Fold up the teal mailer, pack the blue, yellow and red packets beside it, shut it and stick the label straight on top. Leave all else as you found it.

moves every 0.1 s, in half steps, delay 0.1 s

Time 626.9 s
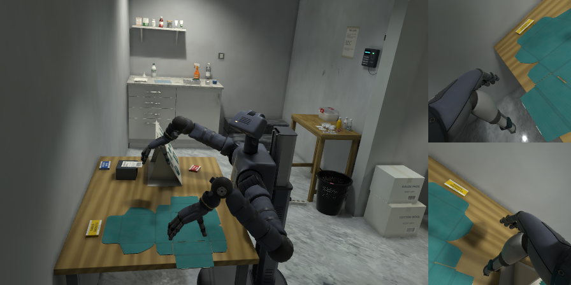C520 R441659611500600500400500492096t515488623i521606624m504606625r487607622l472604602e468636691 L489676496500600500600500508096t515512623i521394624m504394625r487393622l472396602e571681491

hold
R500496500 L500496500
R500488500e500488500 L500488500e500488500
R500476500e500474500 L500476500e502474501
R502464501e499462502 L502464501e502462501
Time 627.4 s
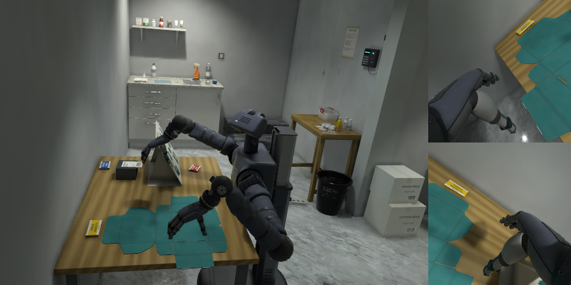C520 R441657611500600500400500492096t515488623i521606624m504606625r487607622l472604602e468635690 L489674496500600500600500508096t515512623i521394624m504394625r487393622l472396602e571680491

R501454503e500456500 L502454501e498456499
R499444502e503452499 L500444500e495450497
R500448500e501454498 L499448502e495454497
R500456500e500456500 L499456502e498458499
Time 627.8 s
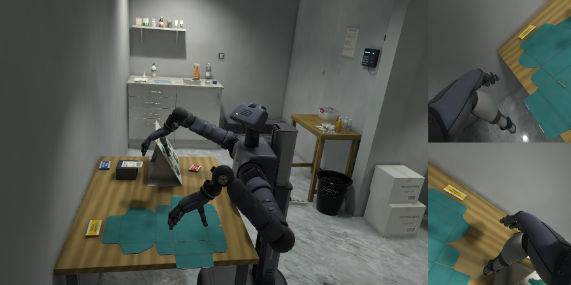C520 R441647611500600500400500492096t515488623i521606624m504606625r487607622l472604602e468626690 L489663496500600500600500508096t515512623i521394624m504394625r487393622l472396602e570671490

R500460500e500458500 L500460500e502458501
R500458500e500458500 L500458500e502458501
R500458500e500458500 L500456500e500458500
R500458500e500458500 L500456500e500458500
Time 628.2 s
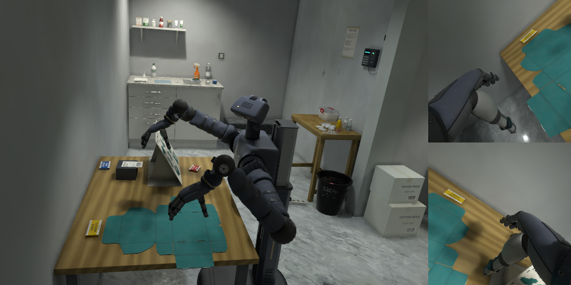C520 R441638611500600500400500492096t515488623i521606624m504606625r487607622l472604602e468617690 L489654497500600500600500508096t515512623i521394624m504394625r487393622l472396602e570661490

R500458500e500458500 L500458500e500458500
R502458501e500458500 L502458501e502458501
R502458501e500458500 L502458501e500458500
R500460500e500460500 L500460500e500460500
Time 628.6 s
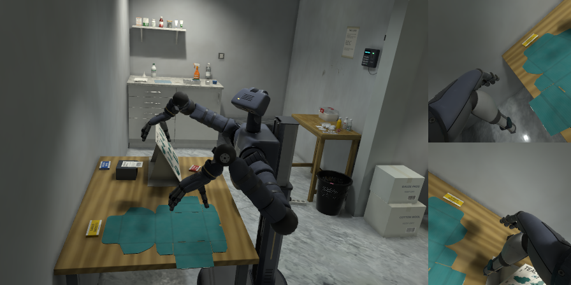C520 R441629611500600500400500492096t515488623i521606624m504606625r487607622l472604602e468608690 L489645496500600500600500508096t515512623i521394624m504394625r487393622l472396602e570652490

R500460500e500460500 L500462500e500462500
R500460500e500460500 L500460500e500460500
R500460500e499460502 L500460500e500460500
R499466502e498462504 L499466502e504462502
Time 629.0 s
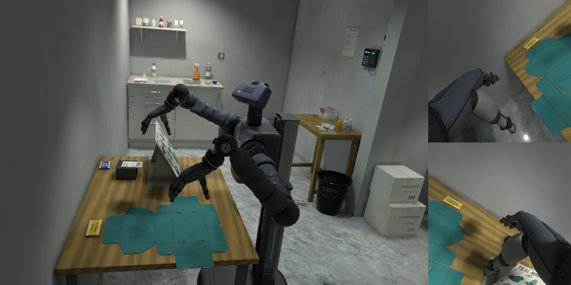C520 R441620611500600500400500492096t515488623i521606624m504606625r487607622l472604602e468599690 L489637496500600500600500508096t515512623i521394624m504394625r487393622l472396602e570644490

R499480502e498474504 L499478502e507472504
R500492500
R500498500
hold
